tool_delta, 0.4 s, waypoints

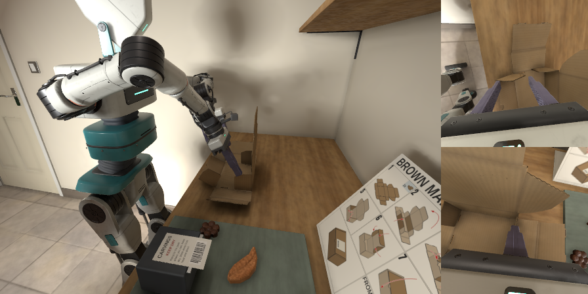R 61 413 686, 46 88 -8, -18 1 -98, 0. L -8 398 909, 29 95 -6, 94 -30 -19, 78. Base. Camera 493, -1 41 91, 100 1 0

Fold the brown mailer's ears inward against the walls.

R495502512500498500500 L499538510510500500500 B500500500
